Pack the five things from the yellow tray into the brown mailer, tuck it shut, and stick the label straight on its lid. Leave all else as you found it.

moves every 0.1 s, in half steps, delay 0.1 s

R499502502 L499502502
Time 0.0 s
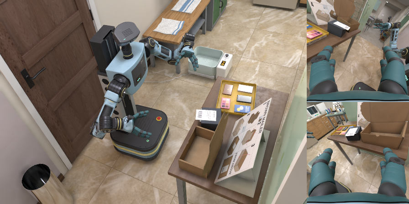C547 R459793482591537518509524403112t519434631i519566631m481566631r481434631e379833509 L522796600484523404408461506112t519566631i519434631m481434631r481566631e502847683

R499498502 L499498502
R499492502e500490500 L499492502e500490500
R499480502e500478500 L499480502e500478500
R499468502e499466502 L499468502e497466500
R499456502e500454500 L499456502e500454500
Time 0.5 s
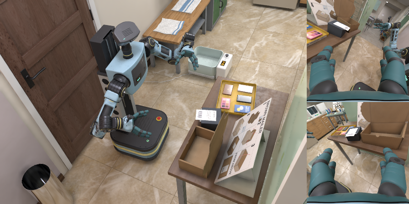C547 R459791482591537518509524403112t519434631i519566631m481566631r481434631e379831509 L522794600484523404408461505112t519566631i519434631m481434631r481566631e502846683

R499444502e501444496 L499444502e504444498
R499436502e502438494 L499436502e508440499
R499438502e501440496 L499440502e506440499
R499442502e501444498 L500444500e503444500
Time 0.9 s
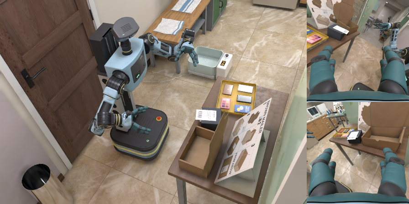C547 R459783482591537518509524403112t519434631i519566631m481566631r481434631e379823508 L522786600484523404408461505112t519566631i519434631m481434631r481566631e503837683

R499446502e500446500 L500448500e500446500
R499446502e500446500 L499446502e500446500
R500446500e500444500 L499446502e500446500
R499448502e500446500 L499448502e500446500
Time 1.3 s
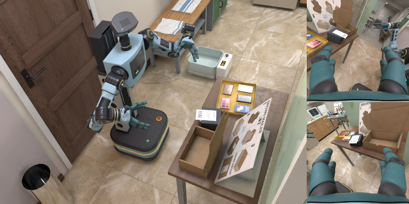C547 R459773482591537518509524403112t519434631i519566631m481566631r481434631e379814508 L522776600484523404408461505112t519566631i519434631m481434631r481566631e503828683

R499450502e500448500 L499450502e497448500
R499448502e500448500 L499448502e500448500
R499448502e500448500 L499450502e500448500
R499450502e500448500 L499450502e500448500
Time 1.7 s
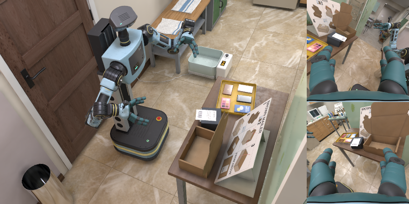C547 R459764482591537518509524403112t519434631i519566631m481566631r481434631e379805508 L522767600484523404408461505112t519566631i519434631m481434631r481566631e503819683

R499450502e500448500 L499450502e500448500
R499448502e500448500 L499448502e500448500
R499450502e499448502 L499450502e497448500
R499448502e500446500 L499448502e497446500
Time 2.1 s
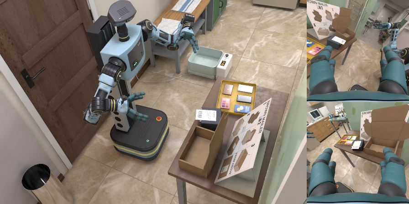C547 R459755482591537518509524403112t519434631i519566631m481566631r481434631e379796508 L522759600484523404408461505112t519566631i519434631m481434631r481566631e503811683

R499448502e499446502 L499448502e497446500
R499446502e500444500 L499446502e500444500
R500446503e500446500 L499448502e500446500
R500446503e500446500 L499448502e500446500
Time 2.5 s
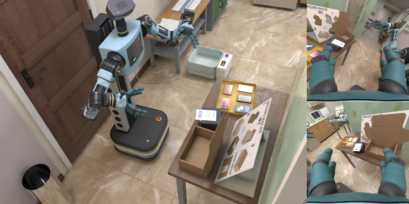C547 R458747482591537518509524403112t519434631i519566631m481566631r481434631e379787508 L522750600484523404408461505112t519566631i519434631m481434631r481566631e503802683

R499452502e500448503 L499452502e497448500
R499460502e499454507 L499460502e490452503
R499472502e498466506 L499470502e492464501
R499484502
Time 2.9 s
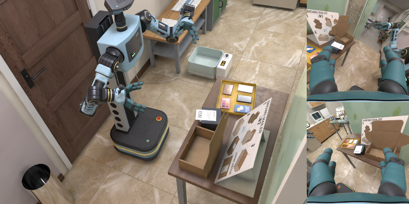C547 R459738482591537518509524403112t519434631i519566631m481566631r481434631e379777509 L522741600484523404408461505112t519566631i519434631m481434631r481566631e502792683

hold
hold
hold
E501501
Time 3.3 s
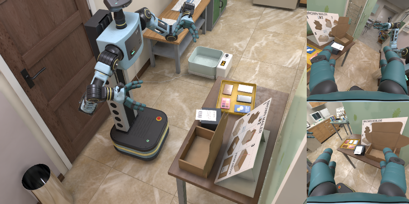C547 R459736482591537518509524403112t519434631i519566631m481566631r481434631e379776509 L522739600484523404408461505112t519566631i519434631m481434631r481566631e502791683

E516507
E545518
E579532
E604542
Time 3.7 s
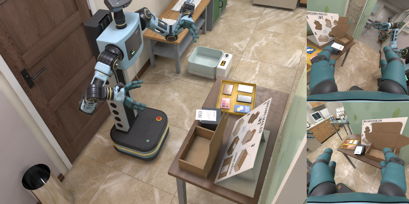C547 R459736482591537518509524403112t519434631i519566631m481566631r481434631e379776509 L522739600484523404408461505112t519566631i519434631m481434631r481566631e502791683

E612546
E600541
E571529
hold
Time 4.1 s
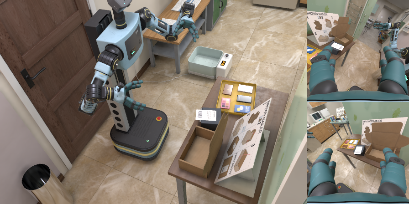C547 R459736482591537518509524403112t519434631i519566631m481566631r481434631e379776509 L522739600484523404408461505112t519566631i519434631m481434631r481566631e502791683

hold
hold
hold
hold
hold
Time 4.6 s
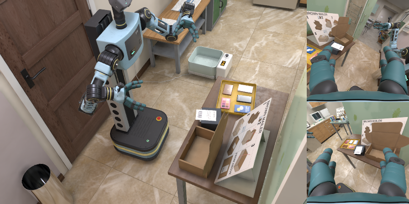C547 R459736482591537518509524403112t519434631i519566631m481566631r481434631e379776509 L522739600484523404408461505112t519566631i519434631m481434631r481566631e502791683

hold
B501498500
B503491499
B507482498
B511473496
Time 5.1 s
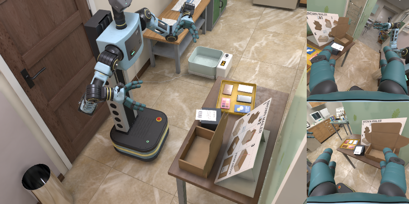C547 R458736481591537518509524403112t519434631i519566631m481566631r481434631e379776507 L522739598484523404408461506112t519566631i519434631m481434631r481566631e502791682

B514466495
B516458495
B518452494
B521447493
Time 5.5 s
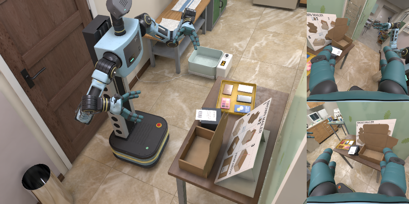C547 R455736459591537516507524403112t519434631i519566631m481566631r481434631e376776486 L520739575483523404408461507112t519566631i519434631m481434631r481566631e502791659

B523442493
B523439493
B524438492
B524437492
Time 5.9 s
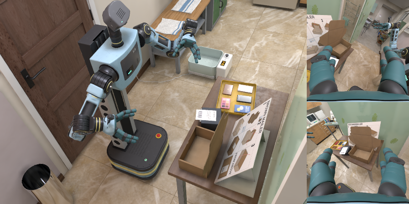C547 R451736433592537515506524403112t519434631i519566631m481566631r481434631e373776466 L519739549481523405408461509112t519566631i519434631m481434631r481566631e502791637

B524438492
B523440493
B522444493
B520449493
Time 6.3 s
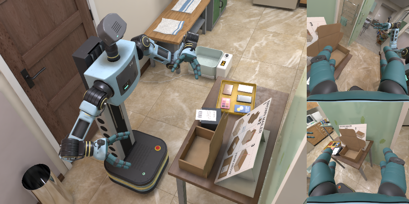C547 R445736404592537513503524403112t519434631i519566631m481566631r481434631e368776439 L515739517478523405409461511112t519566631i519434631m481434631r481566631e501791606

B518454494
B515461495
B512469496
B509477497
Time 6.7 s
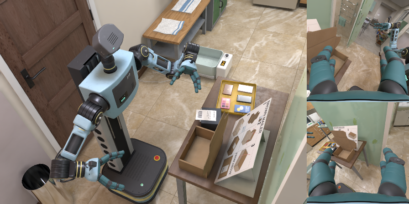C547 R441736383592537511502525403112t519434631i519566631m481566631r481434631e364776418 L513739495477524406409461513112t519566631i519434631m481434631r481566631e500791582

B506485498
hold
hold
hold
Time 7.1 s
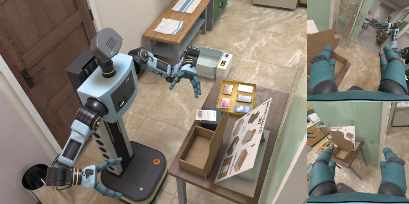C547 R439736377592537511501524403112t519434631i519566631m481566631r481434631e362776411 L512739489476524406409461513112t519566631i519434631m481434631r481566631e499791574

hold
hold
hold
L500498500499500504500
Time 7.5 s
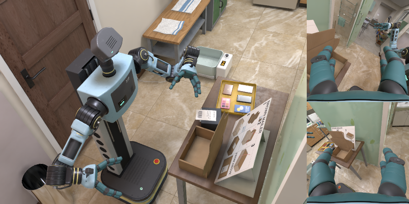C547 R439736378592537510501524403112t519434631i519566631m481566631r481434631e362776411 L512739490476523406409461513112t519566631i519434631m481434631r481566631e499791575

L501492497496500514500e501500502
L503482490492498530500e501498502
L507470485488496551500e501498504
L516456480483496572500e502498506
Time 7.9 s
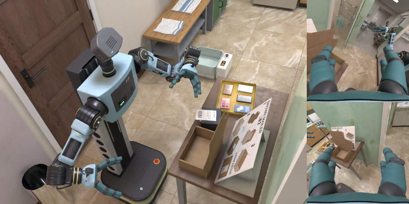C547 R439736378592537510501524403112t519434631i519566631m481566631r481434631e362776411 L512737489475518405413452514112t519566631i519434631m481434631r481566631e499790575

L528444478478496595500e502496506
L545436478475498617500e503496508
L569430480472500639500e503496508
L598432485468504659500e503494509
